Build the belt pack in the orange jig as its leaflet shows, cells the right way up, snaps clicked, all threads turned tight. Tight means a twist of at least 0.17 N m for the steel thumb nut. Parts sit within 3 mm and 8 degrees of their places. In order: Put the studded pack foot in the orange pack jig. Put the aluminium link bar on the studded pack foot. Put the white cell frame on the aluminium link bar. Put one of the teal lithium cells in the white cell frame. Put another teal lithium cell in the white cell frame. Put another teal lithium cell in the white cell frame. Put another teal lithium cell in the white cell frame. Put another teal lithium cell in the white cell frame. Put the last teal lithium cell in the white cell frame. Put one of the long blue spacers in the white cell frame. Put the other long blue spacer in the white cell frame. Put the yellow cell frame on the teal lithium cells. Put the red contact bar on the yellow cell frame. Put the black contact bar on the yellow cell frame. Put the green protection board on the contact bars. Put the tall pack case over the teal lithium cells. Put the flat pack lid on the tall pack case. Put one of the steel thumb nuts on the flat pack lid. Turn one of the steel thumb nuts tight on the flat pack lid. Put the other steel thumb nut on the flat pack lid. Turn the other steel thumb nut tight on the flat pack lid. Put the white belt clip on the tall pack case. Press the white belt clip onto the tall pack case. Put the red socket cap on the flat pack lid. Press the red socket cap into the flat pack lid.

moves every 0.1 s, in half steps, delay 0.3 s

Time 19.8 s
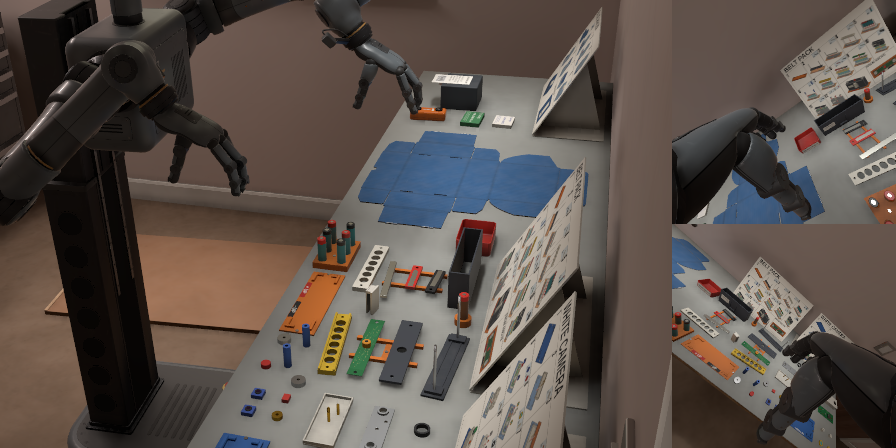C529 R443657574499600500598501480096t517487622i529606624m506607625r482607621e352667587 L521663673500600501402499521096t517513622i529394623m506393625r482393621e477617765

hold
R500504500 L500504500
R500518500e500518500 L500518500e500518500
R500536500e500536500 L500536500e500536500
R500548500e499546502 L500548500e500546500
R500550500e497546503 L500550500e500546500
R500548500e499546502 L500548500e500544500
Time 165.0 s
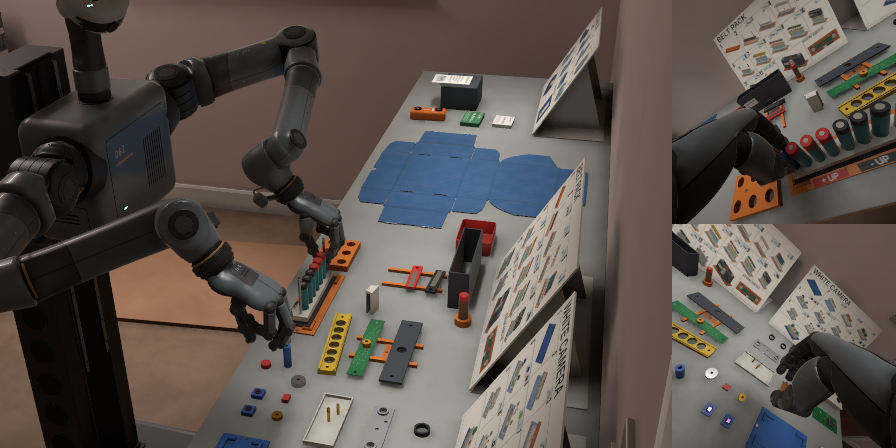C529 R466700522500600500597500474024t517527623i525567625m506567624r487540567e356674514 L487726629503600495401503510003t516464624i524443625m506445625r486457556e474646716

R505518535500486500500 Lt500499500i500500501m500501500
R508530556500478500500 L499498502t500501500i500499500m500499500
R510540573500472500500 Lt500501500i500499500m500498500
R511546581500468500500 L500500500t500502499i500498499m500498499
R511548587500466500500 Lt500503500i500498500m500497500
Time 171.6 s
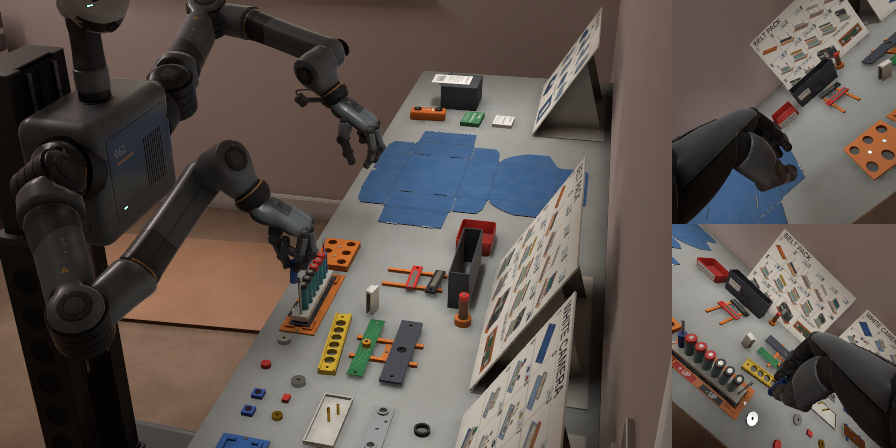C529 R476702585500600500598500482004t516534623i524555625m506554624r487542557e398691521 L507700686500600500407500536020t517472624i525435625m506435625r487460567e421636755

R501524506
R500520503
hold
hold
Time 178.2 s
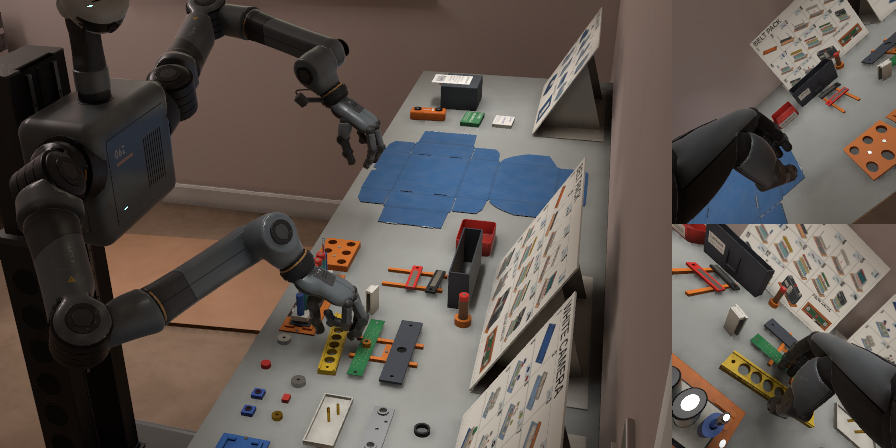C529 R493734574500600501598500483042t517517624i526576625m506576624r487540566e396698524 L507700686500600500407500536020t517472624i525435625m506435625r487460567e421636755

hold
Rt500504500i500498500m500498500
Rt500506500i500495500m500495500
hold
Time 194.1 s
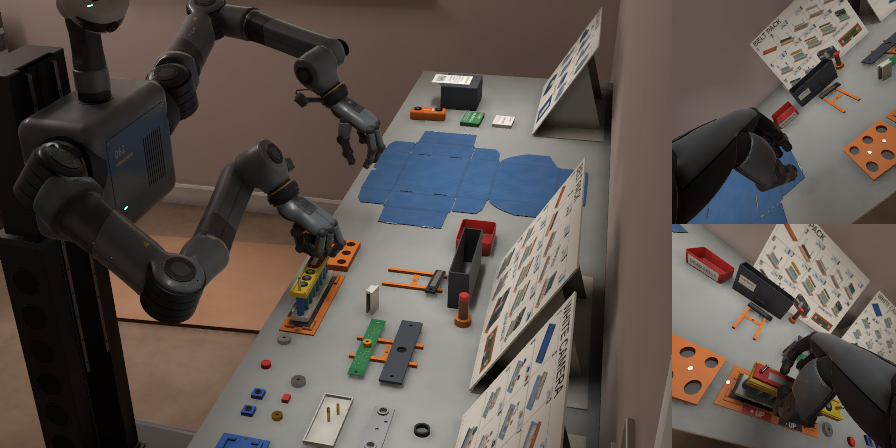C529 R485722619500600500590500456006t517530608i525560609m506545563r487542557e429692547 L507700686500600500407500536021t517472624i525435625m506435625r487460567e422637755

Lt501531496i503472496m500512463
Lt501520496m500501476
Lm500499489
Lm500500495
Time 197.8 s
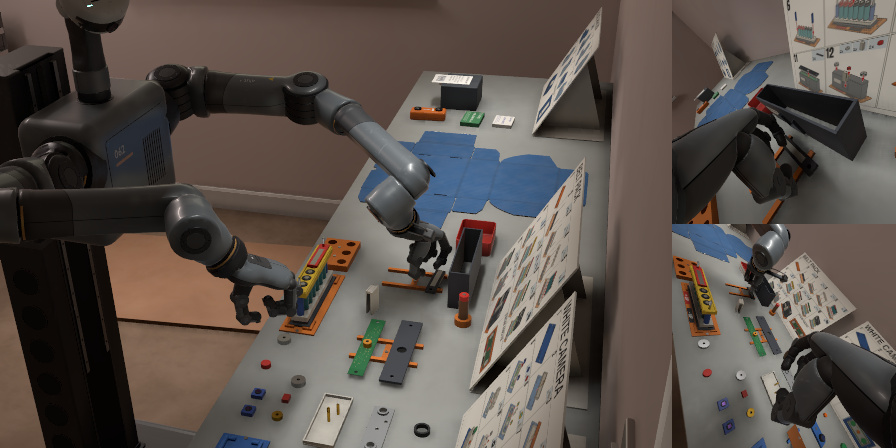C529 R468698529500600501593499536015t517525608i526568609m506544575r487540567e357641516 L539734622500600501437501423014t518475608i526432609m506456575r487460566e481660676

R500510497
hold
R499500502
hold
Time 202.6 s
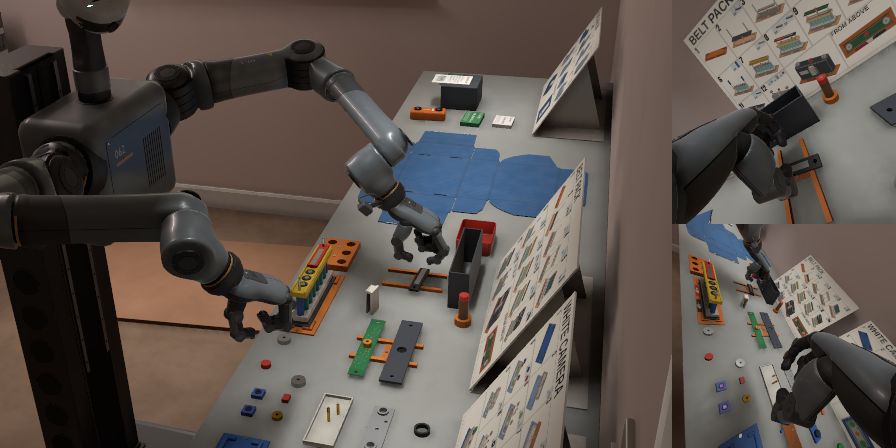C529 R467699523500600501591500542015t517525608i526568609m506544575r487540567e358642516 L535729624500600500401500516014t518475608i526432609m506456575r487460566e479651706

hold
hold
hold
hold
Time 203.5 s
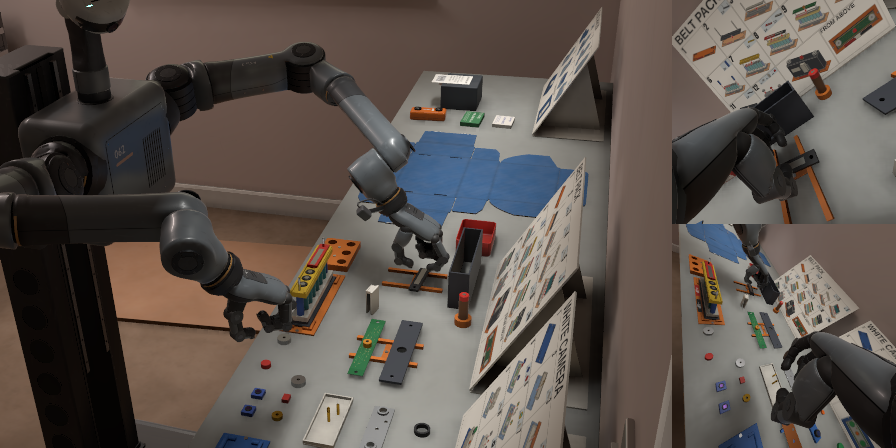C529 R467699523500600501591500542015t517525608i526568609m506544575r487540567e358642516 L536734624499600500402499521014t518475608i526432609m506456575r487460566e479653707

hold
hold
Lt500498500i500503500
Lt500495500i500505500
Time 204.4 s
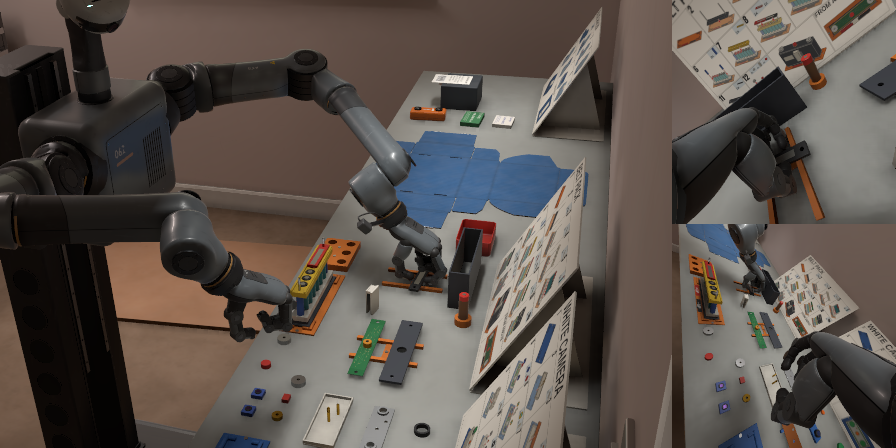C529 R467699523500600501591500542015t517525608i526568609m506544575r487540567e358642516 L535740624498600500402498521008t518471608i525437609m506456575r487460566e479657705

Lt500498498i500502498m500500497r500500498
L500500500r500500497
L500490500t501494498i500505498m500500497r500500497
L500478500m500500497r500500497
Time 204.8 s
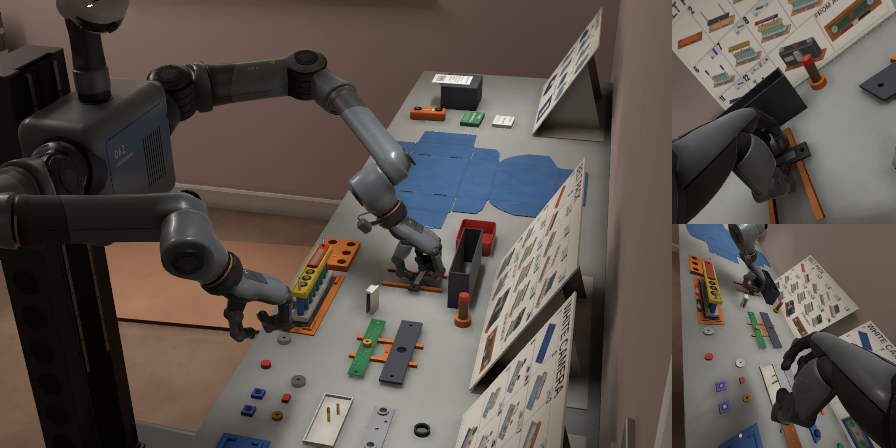C529 R467699523500600501591500542015t517525608i526568609m506544575r487540567e358642516 L535740624498600500402498521006t517471608i525440610m506456575r487460566e479657706

L500460500t501494498i500507497m500500497r500500497
L498448499t501493498m500500497r500500497
L491446495t501492497i499508496m500500497r500500497
L481452492t501491497m500500497r500499498
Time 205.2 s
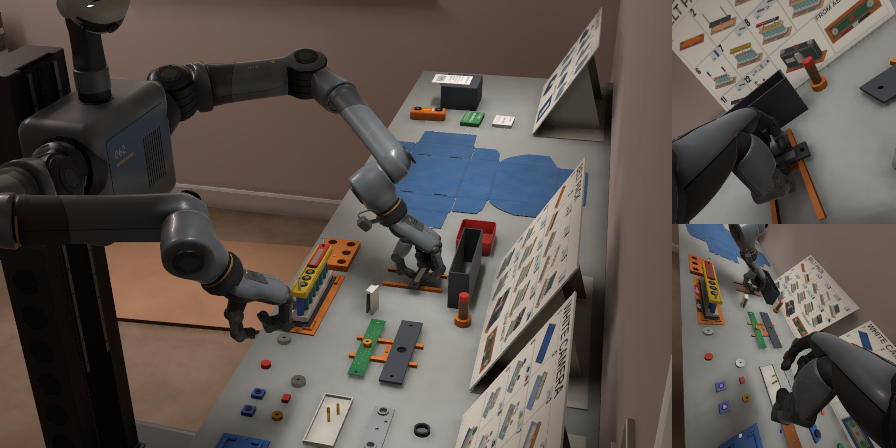C529 R467699523500600501591500542015t517525608i526568609m506544575r487540567e358642516 L535738624498600500402498521006t517471607i525440609m506456571r487460563e479656706

L464462484500498500500
L445472473m500500497r500499498
L424474463500496500500
L411474458501496498500
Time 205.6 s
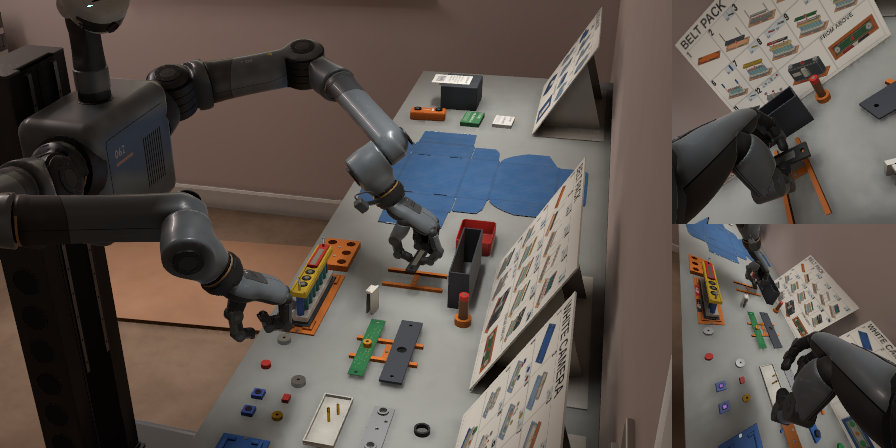C529 R467699523500600501591500542015t517525608i526568609m506544575r487540567e358642516 L533727623499600500402499521006t517471608i525440609m506456567r487460559e478651708

L403474454501496498500m500499499r500499499
L402474453502494501500
L403472454
L402472456500496500500
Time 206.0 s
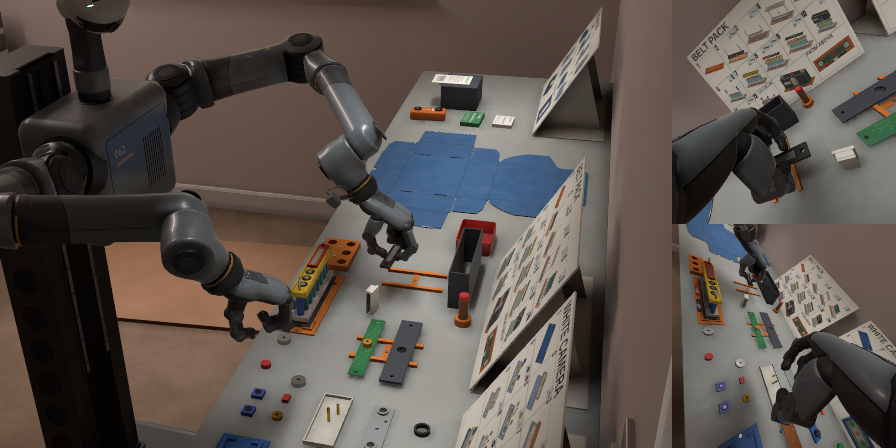C529 R467699523499600501591500542015t517525608i526568609m506544575r487540567e358642515 L518722616499600500402499519006t517470608i525440609m506456564r487459557e478647706

L403474457500496500500
L409476459500496500500
L427482466502496501500
L446488474502496501500
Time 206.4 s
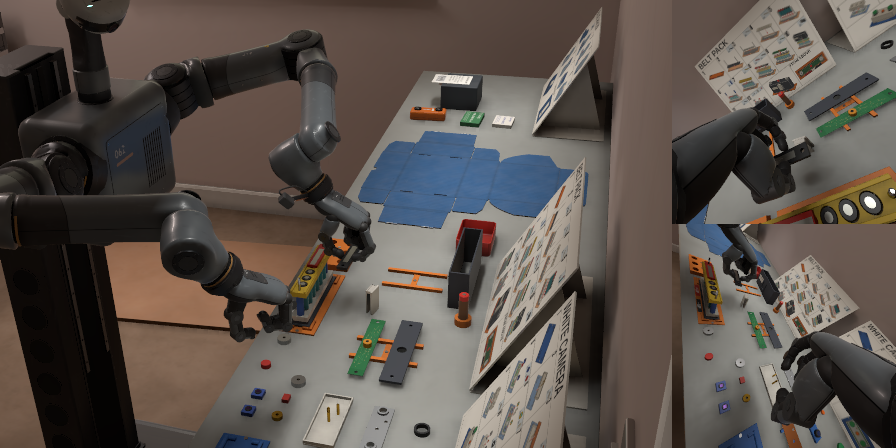C529 R467699523499600501591500542015t517525608i526568609m506544575r487540567e358642515 L497716607500600500401500515006t517470608i525440609m506455564r486458557e479643697

L469502485500498500500
L482514493
L493514499
hold
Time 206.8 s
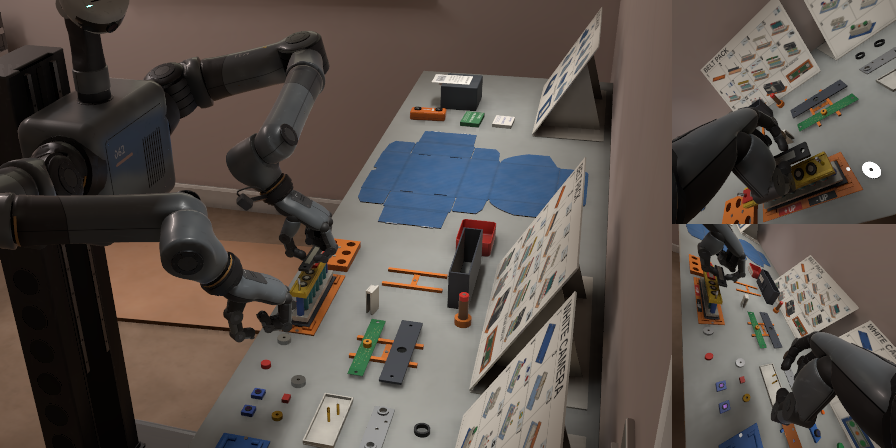C529 R467699523500600501591500542015t517525608i526568609m506544575r487540567e358642516 L481712599500600500401500512006t517470608i525440609m506455564r486458557e480641686

hold
hold
hold
L503504500499498502500
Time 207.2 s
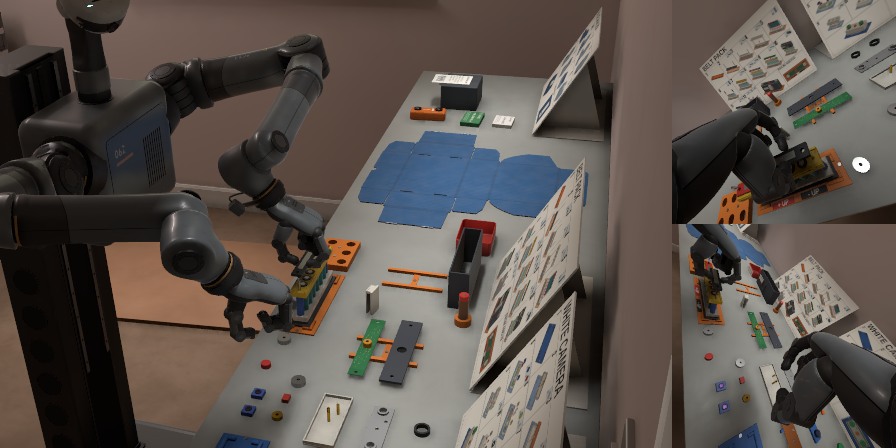C529 R467699523500600501591500542015t517525608i526568609m506544575r487540567e358642516 L479714598500600500401500512006t517470608i525440609m506455564r486458557e480642684

L503510500497496500500
L502512501
L500514500500498500500
L500520500
L500524500
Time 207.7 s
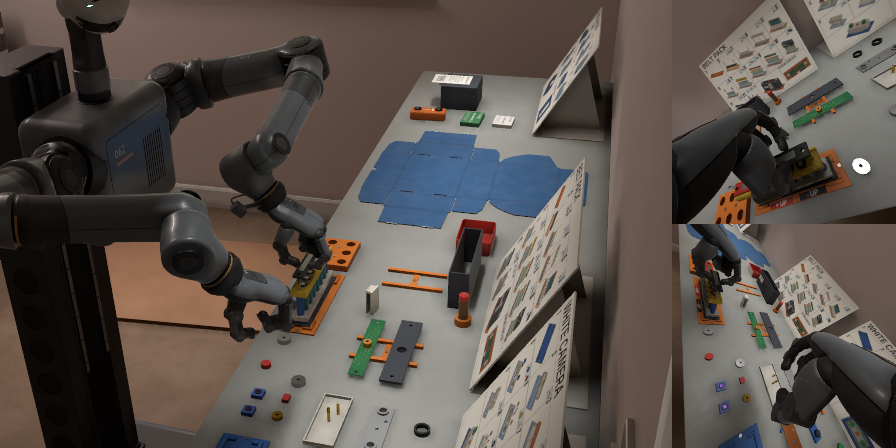C529 R467699523500600501591500542015t517525608i526568609m506544575r487540567e358642516 L479715598500600499401500510006t517470608i525440609m506455564r486458557e480643684

L500524500
L499522502
L499514502
L500504500
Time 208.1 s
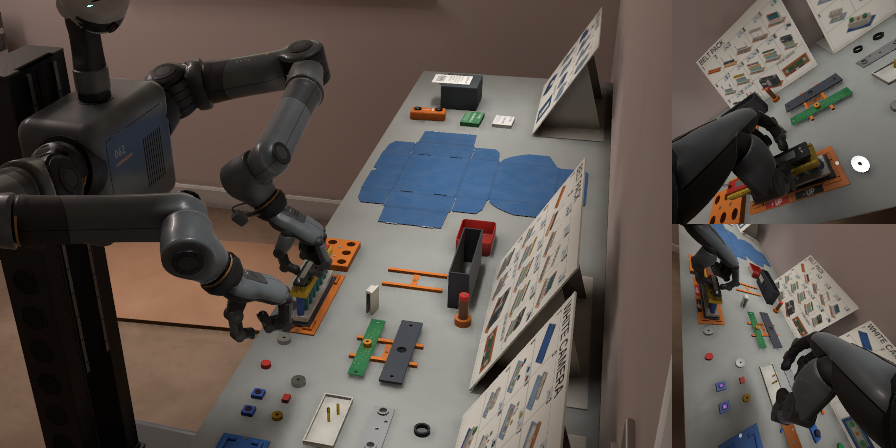C529 R467699523500600501591500542015t517525608i526568609m506544575r487540567e358642516 L479719598499600499400500509006t517470608i525440609m506455564r486458557e480645683

hold
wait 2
L500484500
L500470500
L500462500
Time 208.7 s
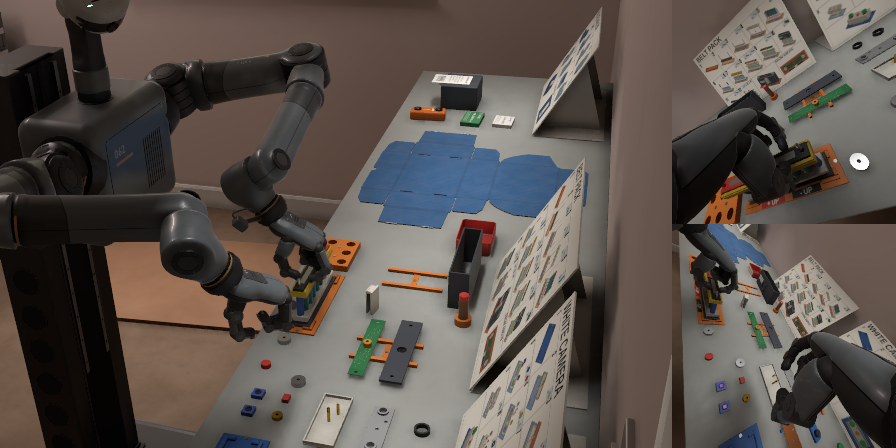C529 R467699523500600501591500542015t517525608i526568609m506544575r487540567e358642516 L479722598499600499400500509006t517470608i525440609m506455564r486458557e480646682

L499466502
L500478500
hold
hold
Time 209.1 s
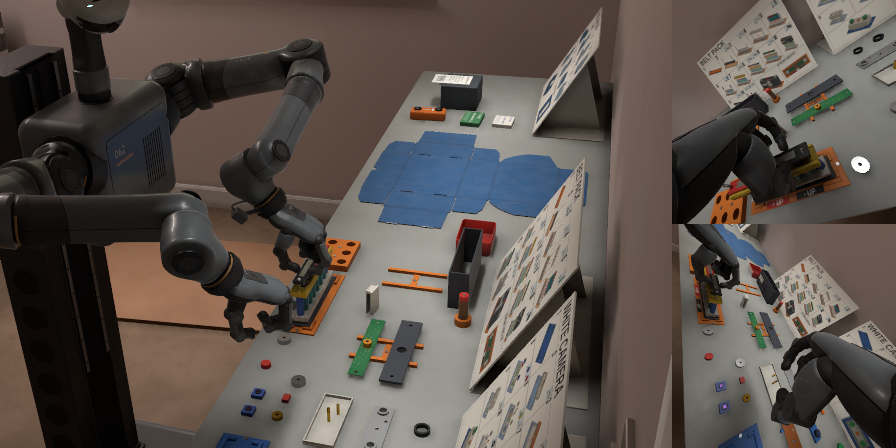C529 R467699523500600501591500542015t517525608i526568609m506544575r487540567e358642516 L479717598499600499400500509006t517470608i525440609m506455564r486458557e480643683

hold
hold
L499506502
L499516502
L500524500
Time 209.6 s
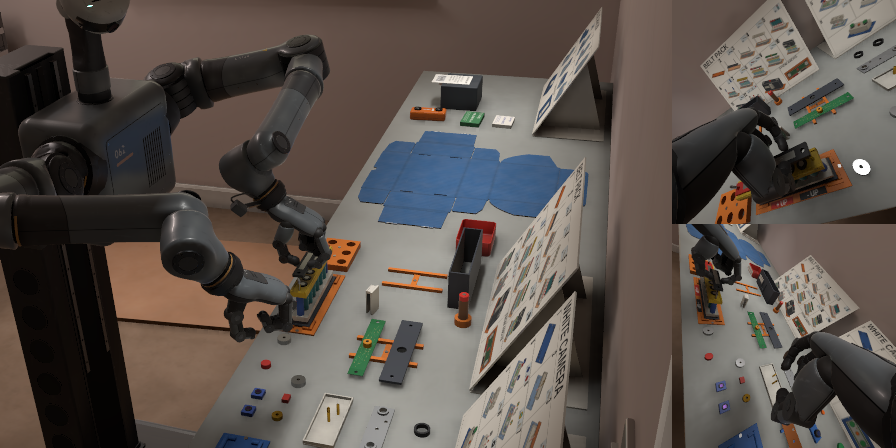C529 R467699523500600501591500542015t517525608i526568609m506544575r487540567e358642516 L479714598499600499400500509006t517470608i525440609m506455564r486458557e480642684

L500526500
L500526500
L500524500
L500516500
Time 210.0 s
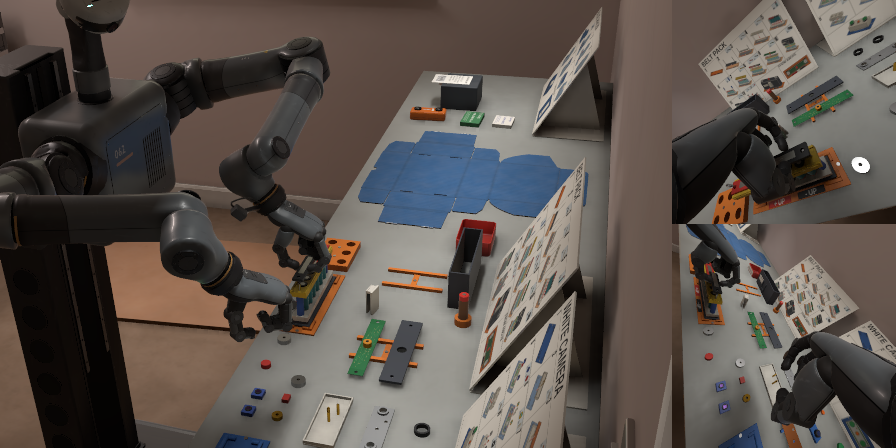C529 R467699523500600501591500542015t517525608i526568609m506544575r487540567e358642516 L479717598499600499400499509006t517470608i525440609m506455564r486458557e480644683

hold
hold
hold
hold
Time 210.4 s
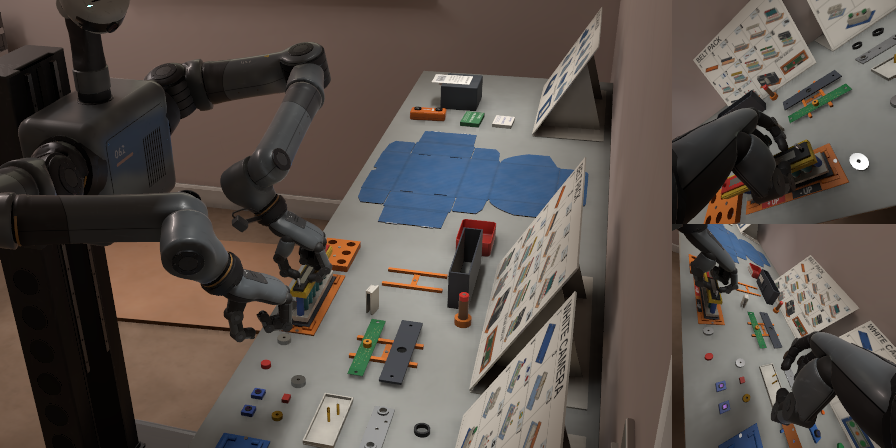C529 R467699523500600501591500542015t517525608i526568609m506544575r487540567e358642516 L479722598499600499400499509006t517470608i525440609m506455564r486458557e480646682

Lt501496499i500505498
L500498500t500500501i500501500
Lt500501500i500499500
Lt500502500i500498500
Lt500503499i500497500
L500498500t500506500i501493500m500501504r500501504
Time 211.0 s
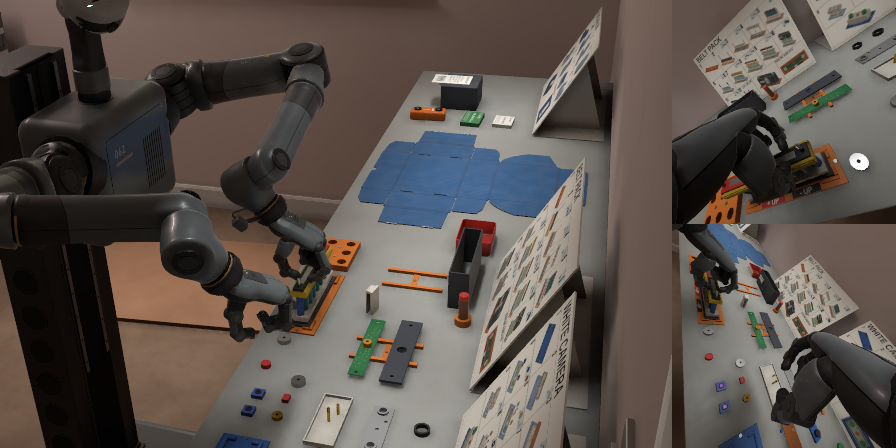C529 R467699523500600501591500542015t517525608i526568609m506544575r487540567e358642516 L479721598499600499400499509007t517471609i525440610m506455564r486458557e480646682

L500484500t500503500m500501507r500501505
L500470500m500501507r500501505
L499462502m500500506r500501505
L499466502m500500504r500501505
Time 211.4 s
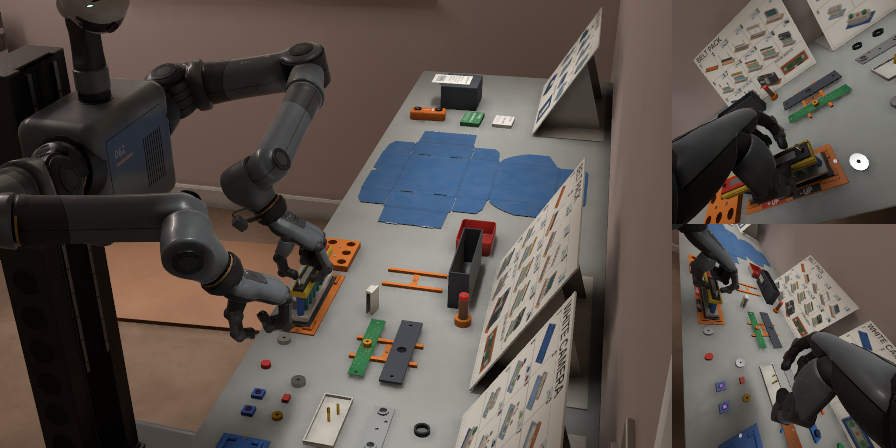C529 R467699523500600501591500542015t517525608i526568609m506544575r487540567e358642516 L479721598499600499400499509013t517475608i526435609m506456566r487458559e480646682

L500486500m500500503
L500506500
hold
L500504500
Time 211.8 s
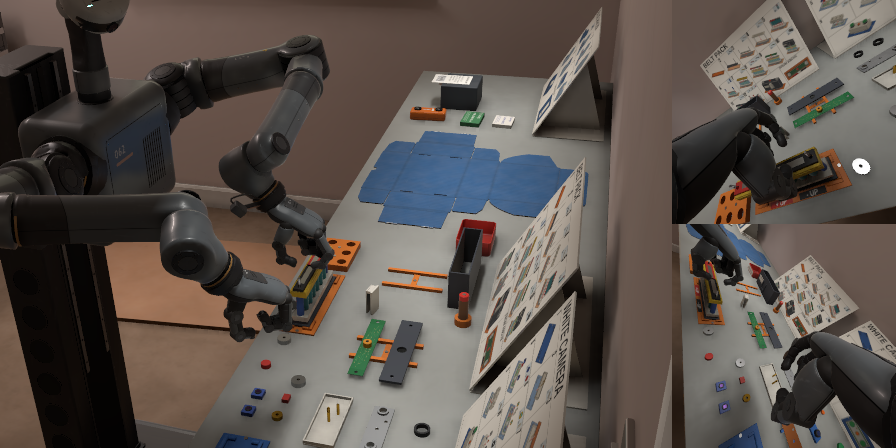C529 R467699523500600501591500542015t517525608i526568609m506544575r487540567e358642516 L479714598500600499400500509014t517475608i526432609m506456573r487460565e480642684

hold
hold
hold
Lt500502503i500496505m500500504
Lt500512512i501484514m500494523
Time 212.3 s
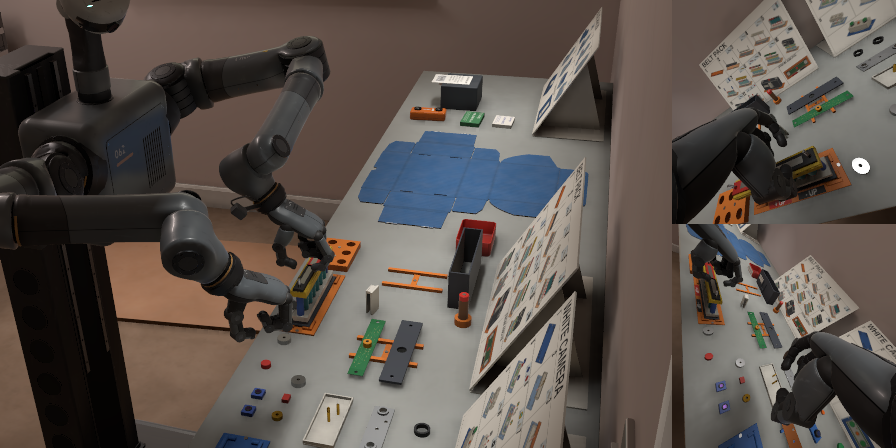C529 R467699523500600501591500542015t517525608i526568609m506544575r487540567e358642516 L479715598499600499400500509014t517475608i526432609m506457574r487460566e480643683

Lt500526515i502470514m500471543
Lt500530510i503471508m500448543
Lt500525502i502479500m500445525
Lm500465507
Lt500507499m500483500
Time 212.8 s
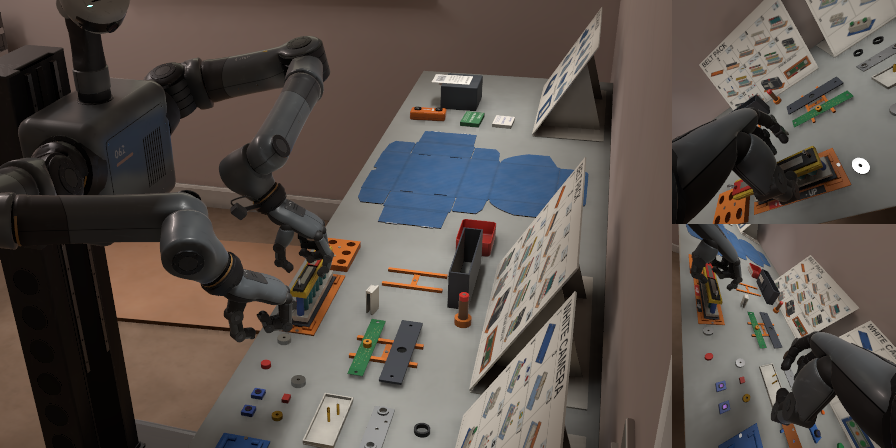C529 R467699523500600501591500542015t517525608i526568609m506544575r487540567e358642516 L479716598499600499400500509038t517487620i527415623m506451599r487460566e480643683

Lm500493500
hold
Lt500499500i500502501m500501500
L503490500t500494502i499510501m500507500
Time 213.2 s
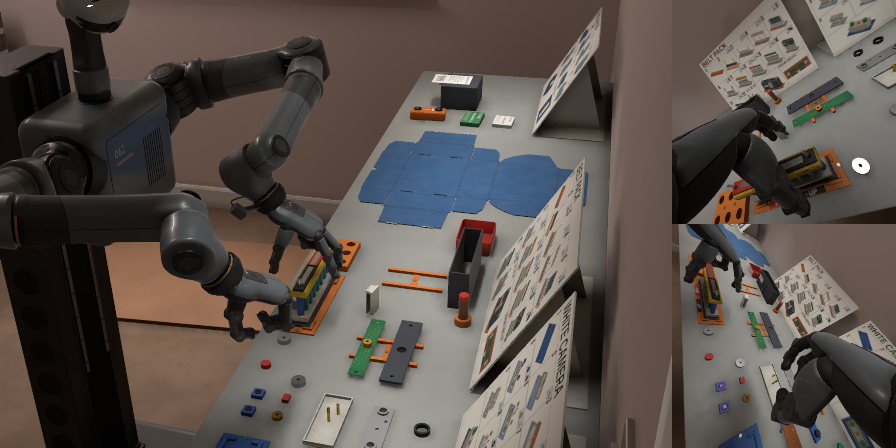C529 R467699523500600501591500542015t517525608i526568609m506544575r487540567e358642516 L479716598499600499400500509096t517512622i529394624m506396625r487460566e480643683

L505472497t500489502i498516501m500512500
L512466489500502500500t500485501m500512500
L519470480500504500500t500487500i499510500m500512500
L532482467500506500500t500490500i499511500m500512500
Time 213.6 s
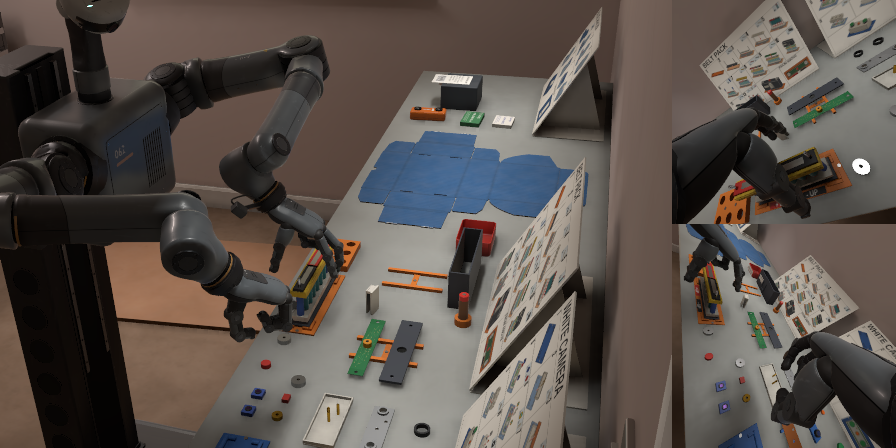C529 R467699523500600501591500542015t517525608i526568609m506544575r487540567e358642516 L480714598499600499400499509094t517510623i528401625m506398625r487460566e480643684

L547490453500508500500t500490500i499512500m500512500
L556498445500510500500t500486500i499511500m500512500
L558500442501512498500i499512500m500512500
L558504442500512497500t500490500i500505500m500512500
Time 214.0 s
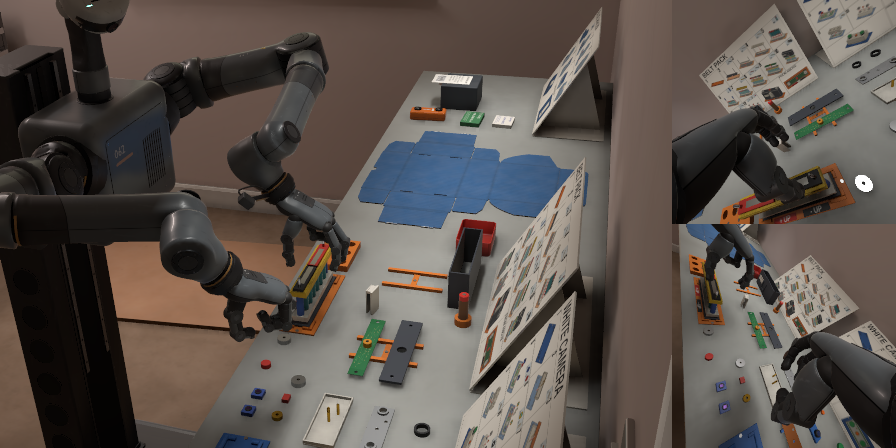C529 R467699523500600501591500542015t517525608i526568609m506544575r487540567e358642516 L485709593499600499401499513062t517494624i527417625m506413625r487460566e479641682

L558512442498512499500t500491500i499506500m500505500
L553526448498510499500t500498500m500505500
L546540457498510499500t500497500
L535554467498508499500
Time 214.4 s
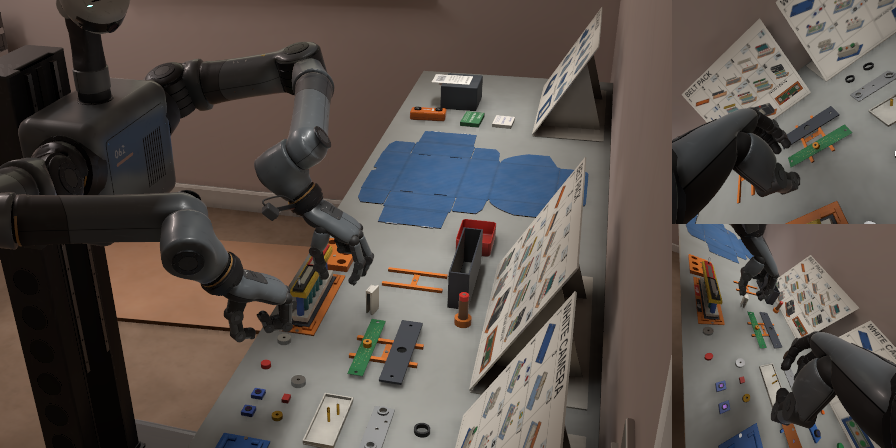C529 R467699523500600501591500542015t517525608i526568609m506544575r487540567e358642516 L497709580500600500402500521036t517481624i526428625m506428625r487460566e479643675

L523568478t501493499i500504499m500503499r500500499
L513568487498502499500t500498500i500501500m500501500r500500501
L505554494t500499500
L501532498i500498500m500499500r500500501
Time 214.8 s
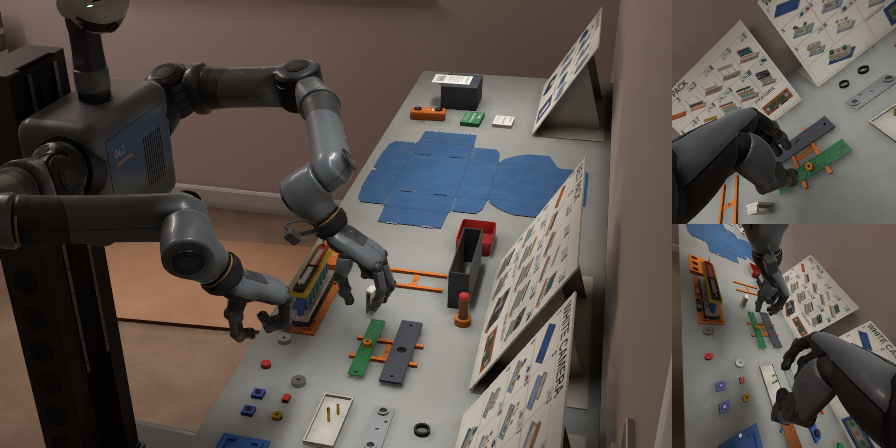C529 R467699523500600501591500542015t517525608i526568609m506544575r487540567e358642516 L506718571500600500404500527029t517477624i525432625m506431625r487460566e478649667

L499516502
hold
hold
L500498500
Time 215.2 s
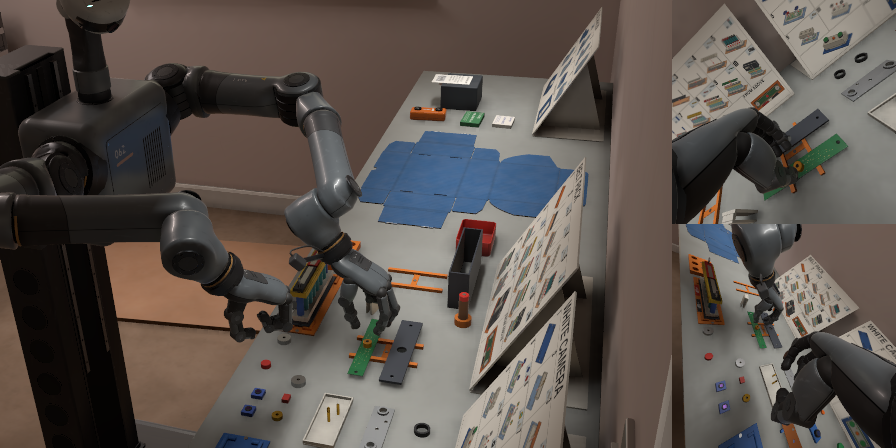C529 R467699523500600501591500542015t517525608i526568609m506544575r487540567e358642516 L507728570500600500404500528026t517474624i525432625m506432625r487460567e478655664

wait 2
L500502500
L500518500502500501500
L500536500
L500540500502500501500
L498534499
